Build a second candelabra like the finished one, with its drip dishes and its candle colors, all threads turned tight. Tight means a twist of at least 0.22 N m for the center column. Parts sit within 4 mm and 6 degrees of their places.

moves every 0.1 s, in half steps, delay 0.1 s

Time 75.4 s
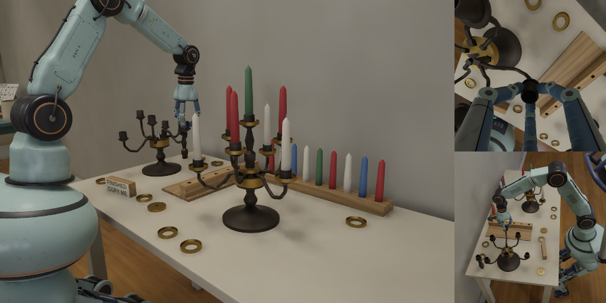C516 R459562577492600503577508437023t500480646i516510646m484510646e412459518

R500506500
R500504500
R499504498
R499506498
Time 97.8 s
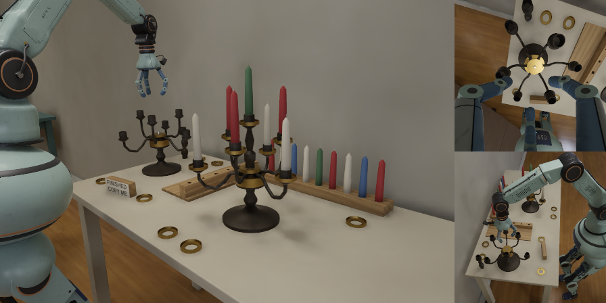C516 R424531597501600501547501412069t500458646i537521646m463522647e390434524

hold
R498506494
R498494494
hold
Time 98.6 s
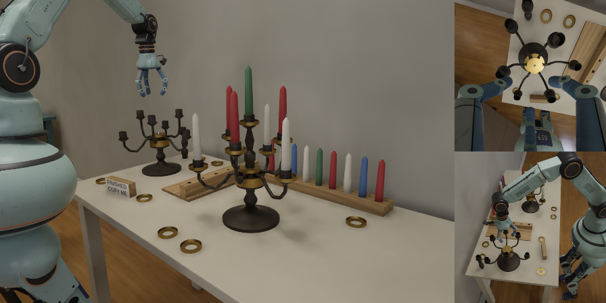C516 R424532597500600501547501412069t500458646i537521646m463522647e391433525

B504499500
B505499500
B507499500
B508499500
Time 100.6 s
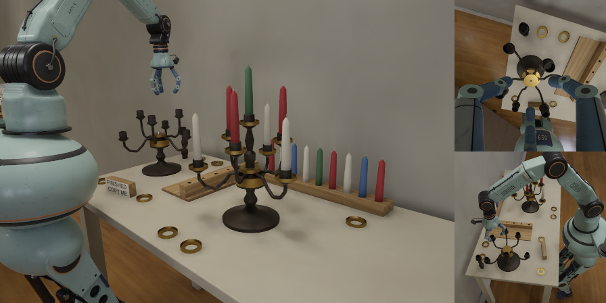C516 R435532609500600501547501412069t500458646i537521646m463522647e401433537

hold
hold
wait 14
R500492500t500503500i497498500m503498500
R500484500500498500500t500511500i490494500m510494500
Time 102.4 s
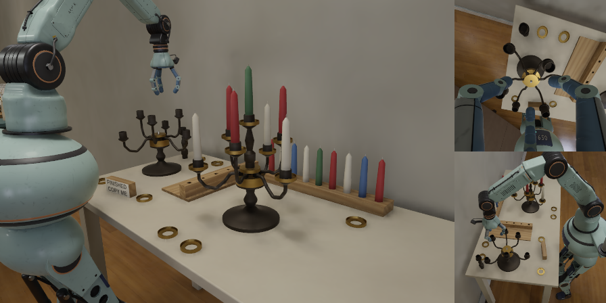C516 R435531609500600501547501412068t500459646i536521646m463521647e401433537

R501480504500492500500m510494500
R503482507500486500500t500502500i497498499m504498499
R507492515500474500500t500506499i491495498m509495498
R507504522500462500500t500501500i498499500m502498499
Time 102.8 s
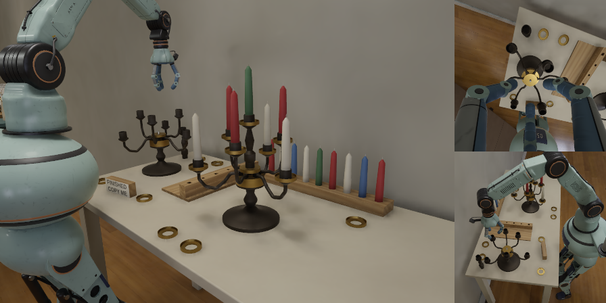C516 R436528610500600501554501416050t500466646i529516646m472517646e401432536

R510518528499450498500t500507499i492495499m508495498
R511532530499442498500t500500501i501501501m499500501
R512538531500440500500t500503499i496498499m504498499
R513540533500438500500t500499501i503502501m497502502
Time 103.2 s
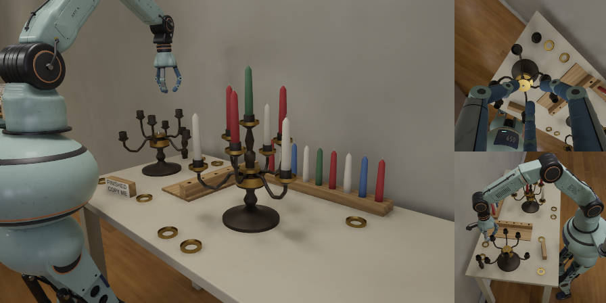C516 R438534617500600501585500448040t500471646i524514646m476513646e404439543

R513540533500438500500
R511540532500438500500t500498501
R511540532500438500500
R513540533500440500500
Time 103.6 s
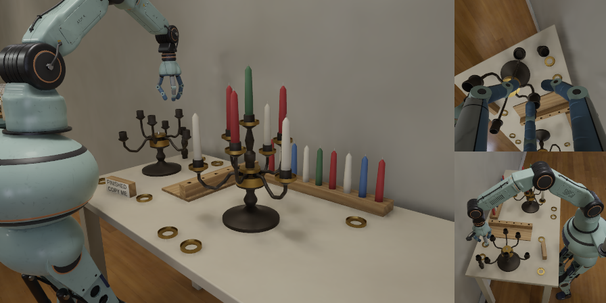C516 R441542624500600500600500492044t500470647i526515646m474515647e407448550

R513540533500438500500
R512538531500438500500
R511538532500438500500
R512540534502438499500
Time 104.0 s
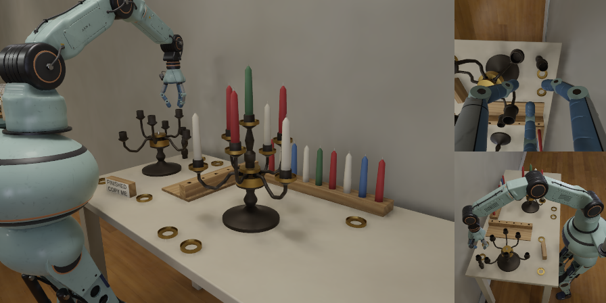C516 R443551631500600500592500538044t500470647i526515646m474515647e410460557

R513540533502440499500
R511540530500442500500
R510544525500450500500
R507548522500460500500
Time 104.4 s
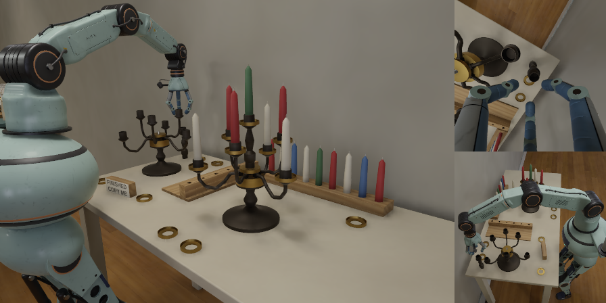C516 R446559637500600500571500570044t500470647i526515646m474515647e411469561

R504546515500474500500
R502542509502484499500
R502530503502492499500
R500520500
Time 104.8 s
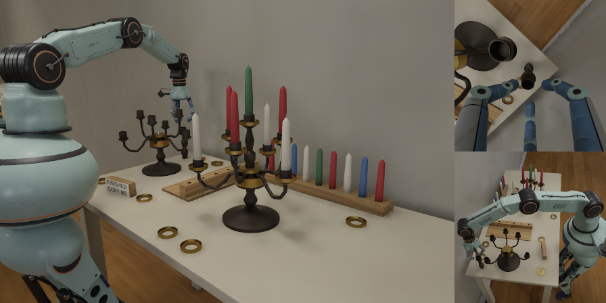C516 R447569640500600500557500582044t500470647i526515646m474515647e412480564

hold
R500502500
hold
hold
R502508499
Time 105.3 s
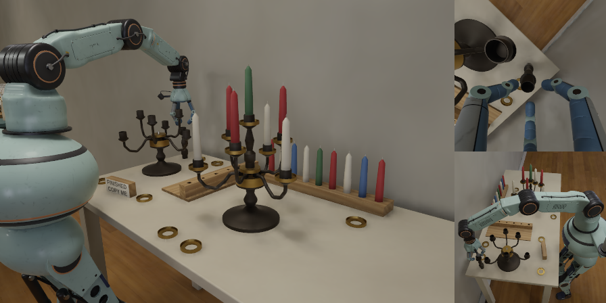C516 R447570640500600500557500582044t500470647i526515646m474515647e413481564

R502516496
R502528493
R502536493
R502532496
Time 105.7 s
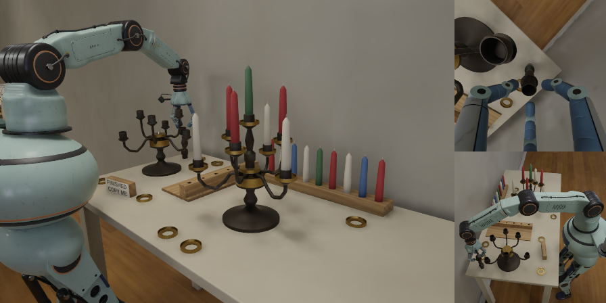C516 R447576639500600500557500582044t500470647i526515646m474515647e413483565

R502522499
hold
R500504500
Rt500505500i496498500m505497500
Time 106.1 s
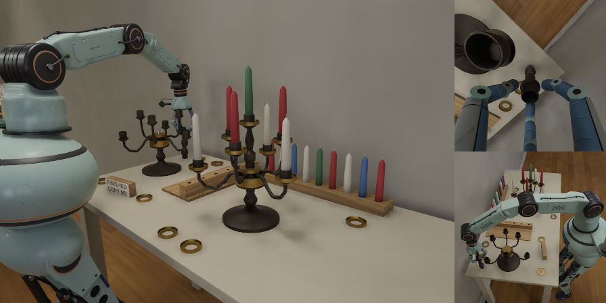C516 R447578639500600500557500582044t500470647i526515646m474515647e413484565

hold
Rt500505500i496498500m505497500
Rt500505500i496498500m505497499
Rt500505500i496498500m505497499
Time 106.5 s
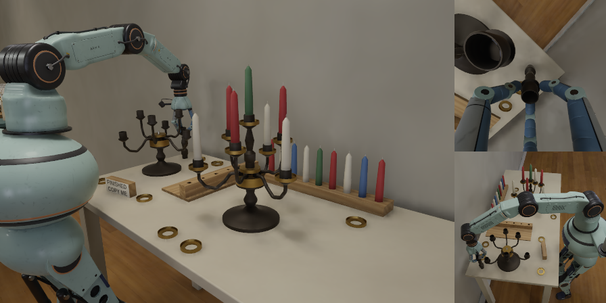C516 R447579638500600500557500582033t500476647i522513646m480512647e413484565

Rt500505500i496498500m505497500
Rt500505500i496497500m504498500
Rt500500499i496497500m499500500
Rt500502499i499499499m502499499
Rt500507497i494496497m509495496
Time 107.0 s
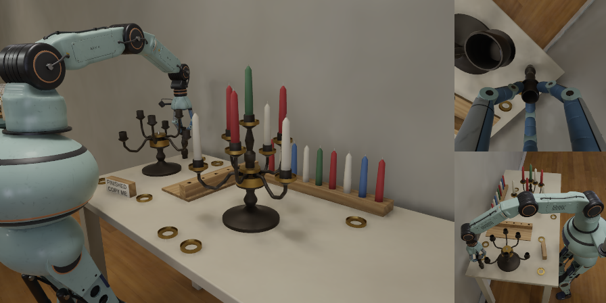C516 R447579638500600500557500582026t500479647i518511647m482510647e413484565

Rt500511496i490494495m514492494
Ri489494495
R500498500m511492494
R500488500
R500478500
R500472500t500510496i488493494m513492493
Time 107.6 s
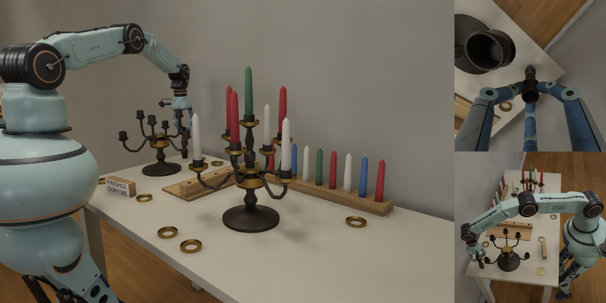C516 R447577638500600500557500582023t500480646i518510646m484509647e413483565

R500474500t500511495i487492493m514492492
R500482500t500512494i485492492m515491491
Rt500513494i485491492m516490491
hold
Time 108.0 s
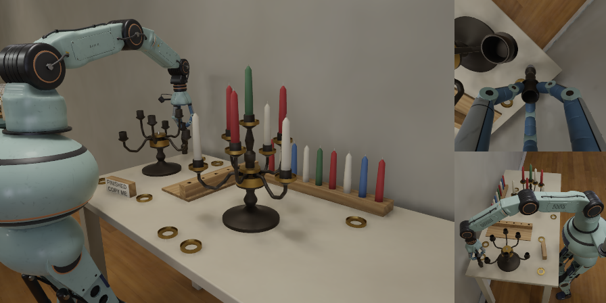C516 R447573638500600500557500582023t500481646i517510646m484509646e413481564

hold
R500494500
R500486500500498500500
R499474498500492500500
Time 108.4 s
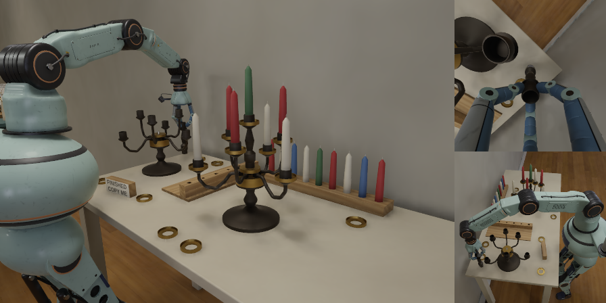C516 R447572639500600500557500582023t500481646i517510646m484509646e413480564

R498466497500482500500
R497462493500468500500
R494460487498458501500
R491460479498448501500
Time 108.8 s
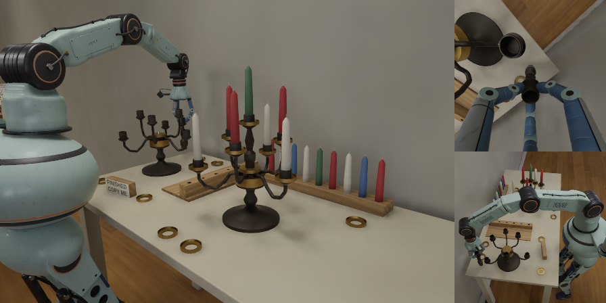C516 R447565637500600500541500591023t500481646i517510646m484509646e412473562

R489466473500442500500
R486468470500440500500
R485470468498440501500
R485470466498438501500
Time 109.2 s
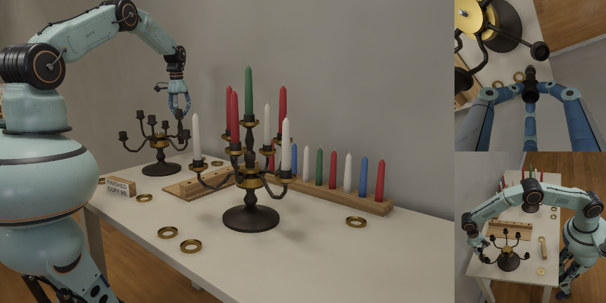C516 R444558632500600501499499600023t500481646i517510646m484509646e410462558

R485470466500440500500
R484470467500440500500i484492492
R484470467498438501500
R485470468498438501500
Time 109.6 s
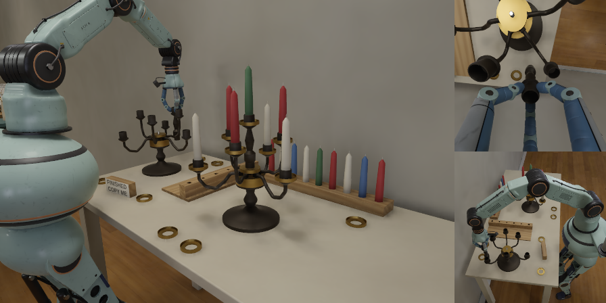C516 R441552624500600501454499589023t500481646i517510646m484509646e408451552

R485470466500438500500
R485470466499440498500
R485470466497438500500
R485470468498440501500
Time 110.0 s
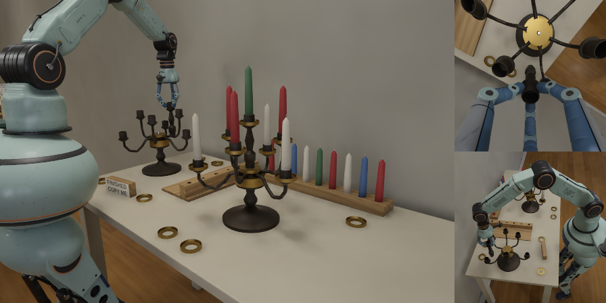C516 R438546617500600501419500558023t500481646i517510646m484509646e405442546

R485470468500440500500
R485468466500438500500
R485470466498438501500
R485470468498440501500
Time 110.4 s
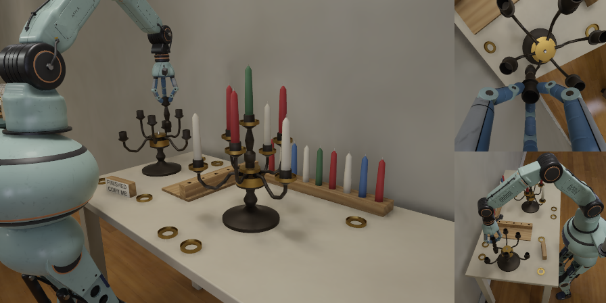C516 R434540610500600501401499516023t500481646i517510646m484509646e402435539

R485470468500440500500
R484470467500438500500
R485472466500440500500
R485474468500442500500
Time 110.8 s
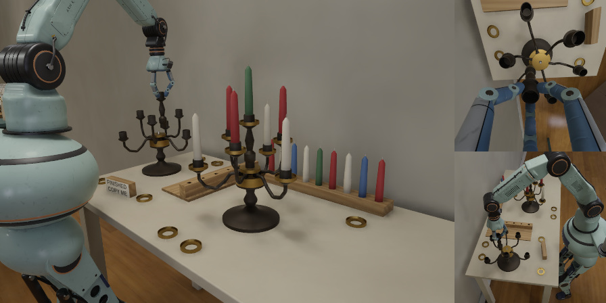C516 R431534603499600501405500470023t500481646i517510646m484509646e399428532

R488478472499446498500
R488490476497456500500
R491502482498466501500
R497512490500480500500
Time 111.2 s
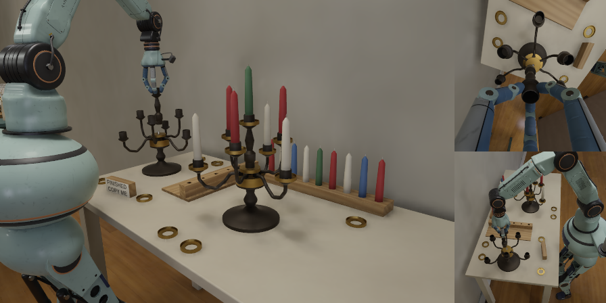C516 R428530597500600501422500438023t500481646i517510646m484509646e397425528

R499518496500490500500
R499516498
R499510498
R500504500
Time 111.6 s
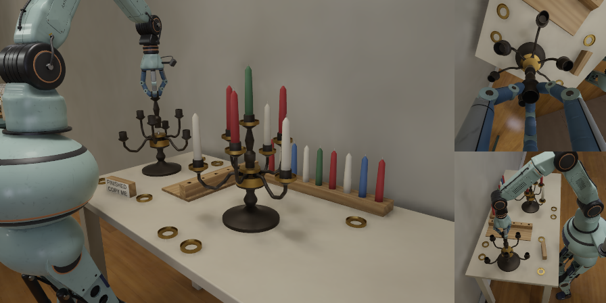C516 R428534596499600501427500432023t500481646i517510646m484509646e397426528

hold
hold
hold
R500500500
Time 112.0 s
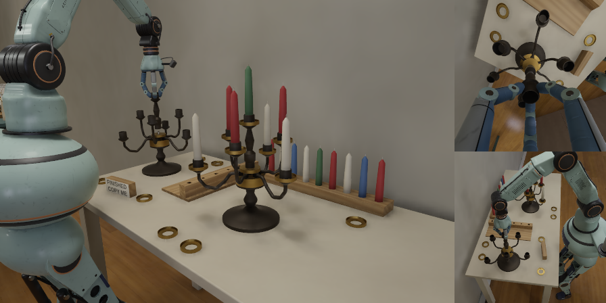C516 R428534596499600501427500432023t500481646i517510646m484509646e397426529

R500504500
R499508498
R499508498
R500506500
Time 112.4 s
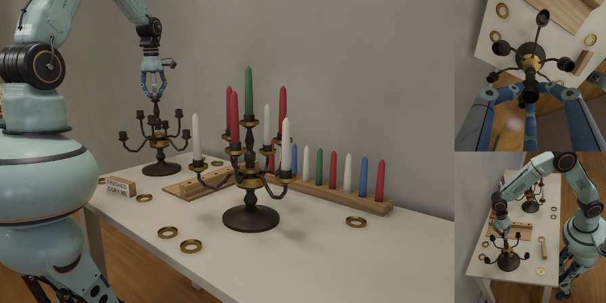C516 R428536596499600501427500432023t500481646i517510646m484509646e398426529

R500508500
R500508500
R500506500i485491491m515489491
R500506500
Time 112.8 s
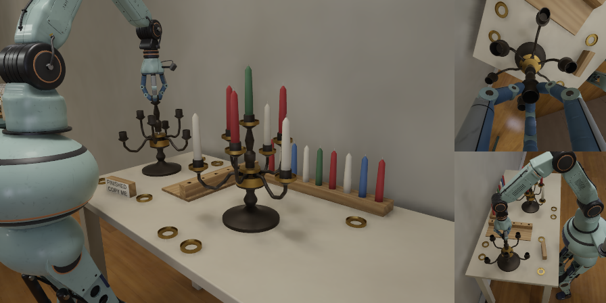C516 R428538596499600501427500432023t500481646i517510646m484509646e398427530

R500506500
R500506500
R497498500
Ri485491492m515491492
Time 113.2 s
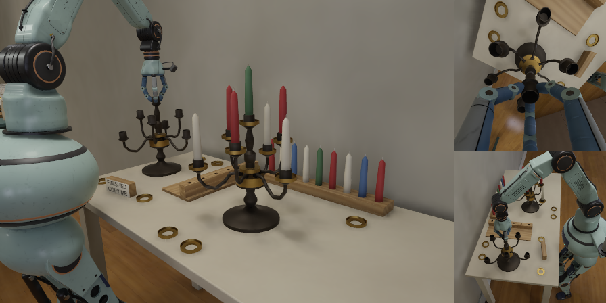C516 R428539596499600501427500432023t500480646i517510645m484508646e398427530

hold
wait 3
R498498501500548500500
R498498501499596498500
R498498501499614498500
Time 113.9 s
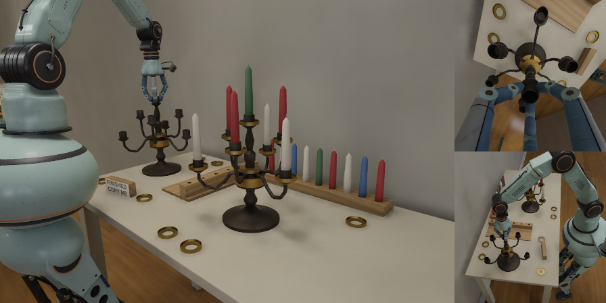C516 R428539596500600501418500443023t500480646i518509646m484509646e398427530

R498500501500614500500
R498500501501618502500
R500498500500618500500
R500498500500616500500
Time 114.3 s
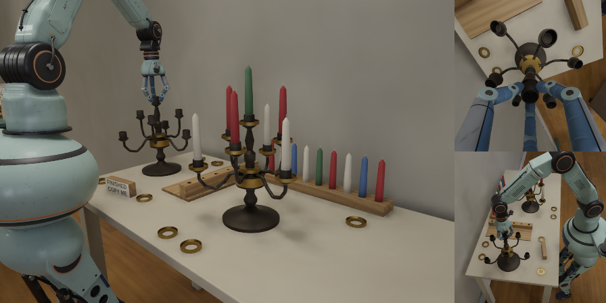C516 R428539596500600500403500526023t500480646i518509646m484509646e398427531

R499498498500616500500
R499498498500614500500
R499500498500616500500
R499498498502616499500
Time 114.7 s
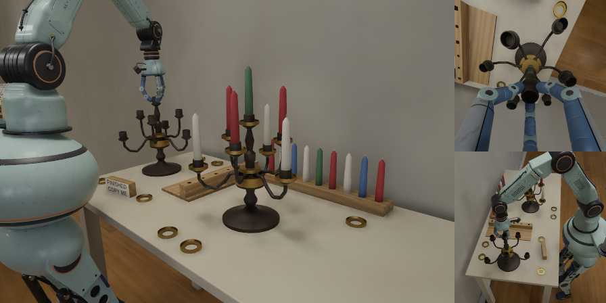C516 R428539596500600500457500590023t500480646i517509646m484509646e398427531

R499498498502616499500
R499500498501616502500
R499500498501616502500i485493492m515489491
R499498498500614500500
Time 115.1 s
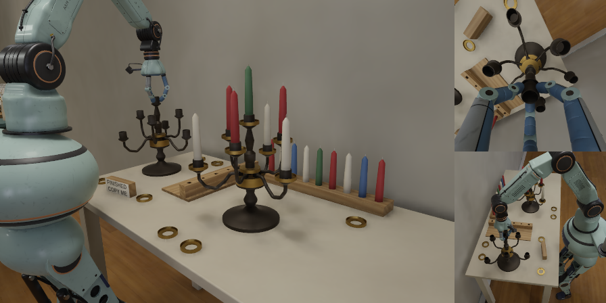C516 R429539596500600500552500586023t500480646i517510646m484509646e398427531

R496498498502614499500
R497500500502616499500
R499498498500616500500
R497498500500614500500
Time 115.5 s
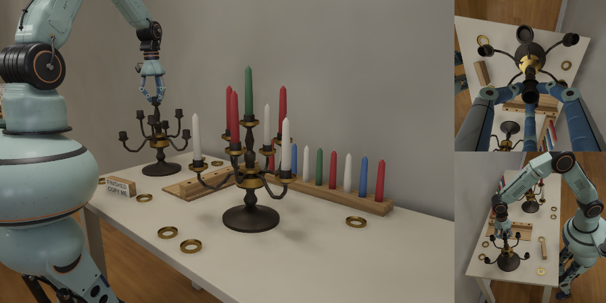C516 R428539595500600500599500516023t500481646i517511646m484509646e398427531

R497500500502614499500
R497498500502614499500
R497498500502614499500
R497500500502616499500
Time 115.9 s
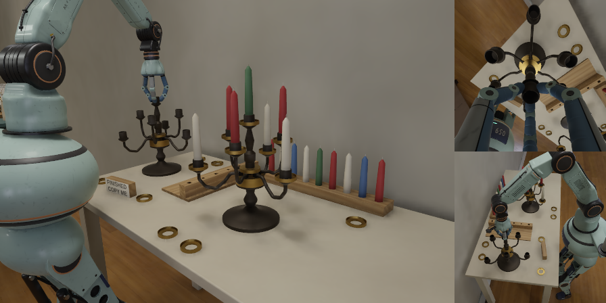C516 R428539595500600499583500444023t500481646i517511646m484509646e398427531

R497498500503616500500
R497498500501618502500
R497498500500608500500
R497498500499566498500
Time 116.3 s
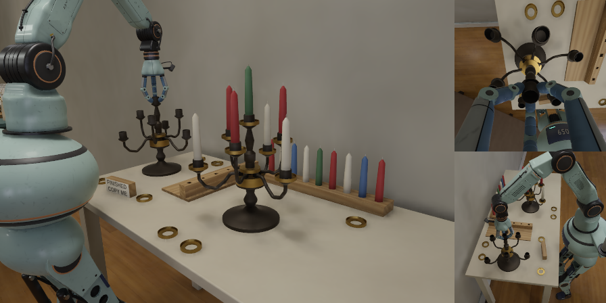C516 R428539596499600500500500400023t500481646i518510646m484509646e398427530

R497498500500524500500
hold
hold
R497500500t500510496i487494494m511492494
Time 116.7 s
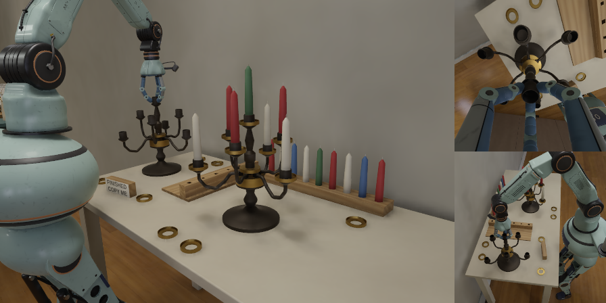C516 R428539596500600500480500402024t500480647i519510646m484510646e398427530

Rt500503499i496498498m504497498
Rt500499500i501500500m499500500
Rt500497500i503502500m497502500
Rt500495500i504503500m495502500
Rt500493500i505504500m492504500
Ri505504500
Rt500497500i502501500
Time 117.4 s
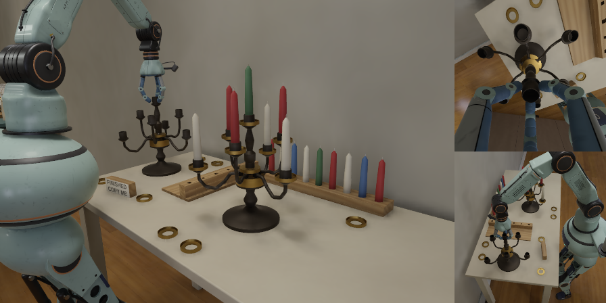C516 R427539596500600500481500402036t500473647i524513646m479512646e398427531

R502500499500492500500
R503500500500454500500
R503500500500414500500
R501500502500396500500
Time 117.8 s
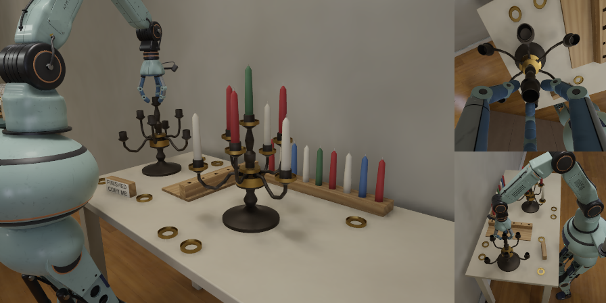C516 R428539596500600500504500400041t500472647i525514646m476514646e398427531

R500500500500390500500
R500500500500390500500
R500500500500392500500
R500500500500390500500
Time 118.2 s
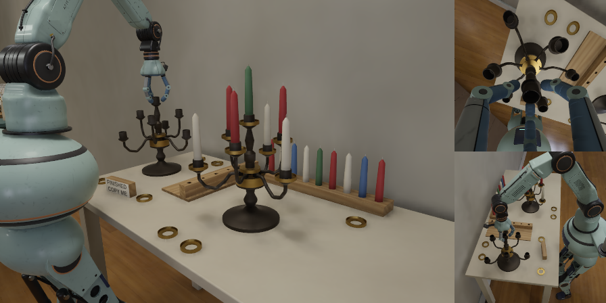C516 R428539596500600500576500435041t500472647i525514646m476514646e398427531

R500500500500388500500
R500500500498388501500
R500500500497390500500
R501500502500390500500
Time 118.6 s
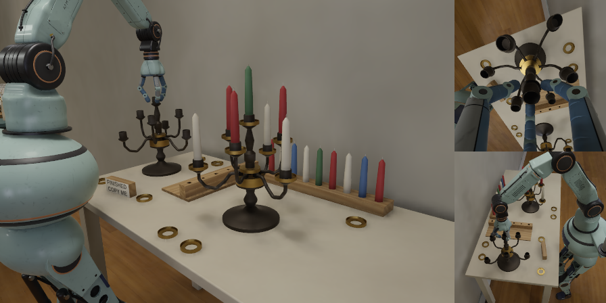C516 R428539596500600500600500502041t500472647i525514646m476514646e398427531

R500500500500392500500
R502500499500392500500
R500500500498388501500
R500500500498390501500
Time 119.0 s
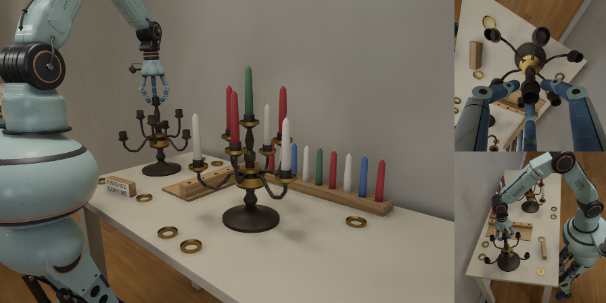C516 R428539596500600500558500582041t500472647i525514646m476514646e398427531

R500500500500392500500
R500500500500390500500
R500500500500390500500
R500500500500390500500
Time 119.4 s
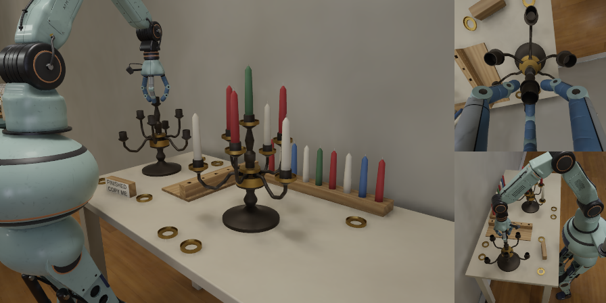C516 R428539596500600500479500598041t500472647i525514646m476514646e398427530

R500500500499390498500
R500500500499392498500
R500500500498390501500
R500500500498390501500
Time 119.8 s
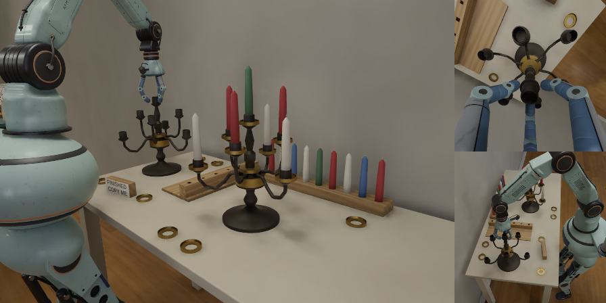C516 R428539596500600500414500552041t500472647i525514646m476514646e398427531

R500500500500390500500
R500500500500390500500
R500500500500388500500
R500500500500392500500
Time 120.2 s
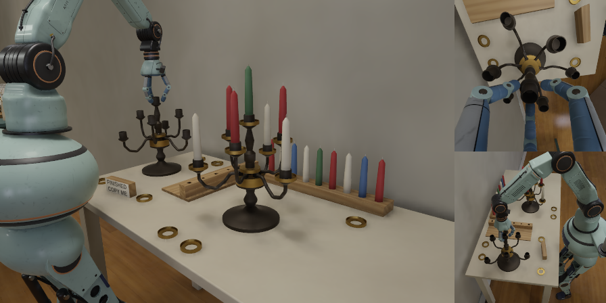C516 R428539596500600500405500470041t500472647i525514646m476514646e398427531

R500500500500400500500t500505500i497499500m504498500
R500500500500436500500
R500500500500476500500t500505500i497499500
Rt500505500i497498500m504498500
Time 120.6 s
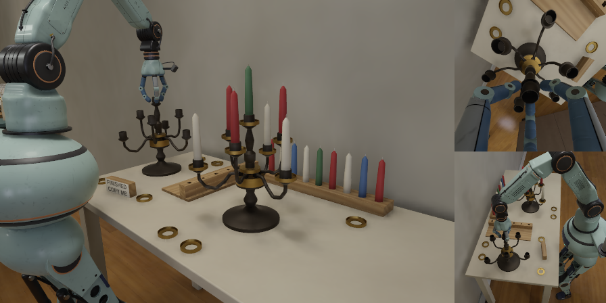C516 R428539596500600500437500423034t500476647i523513646m478512646e398427531

Rt500505500i497498500m504498500
Rt500505500i497498500m504498500
Rt500500499i497498500m504498500
Rt500499499i497498500m504498500
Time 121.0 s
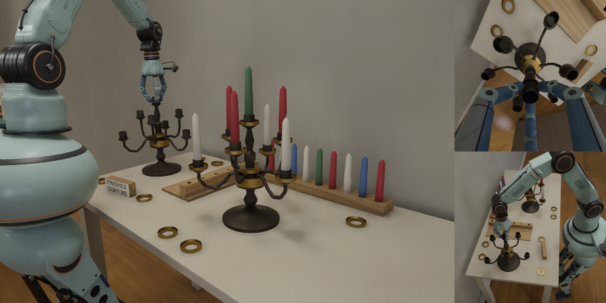C516 R428539596500600500437500422026t500479647i519511646m483510647e398427531

Rt500502499i500501500m500499500
Rt500512496i490495496m510494495
Rt500521491i480489488m521488487
Rt500526487i473484482m528484481
R499500498500504500500t500524487m527484481
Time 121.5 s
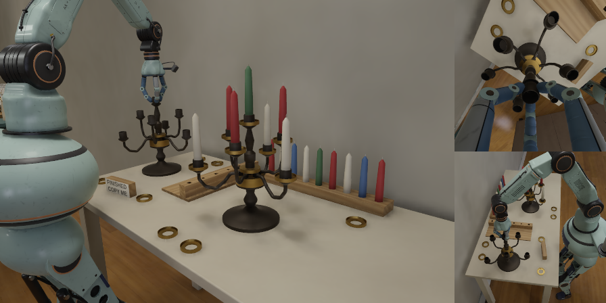C516 R428539596500600500437500422022t500481646i517510646m484509646e398427531

R499498498500520500500
R499498498500542500500
R499500498500574500500
R499500498500602500500
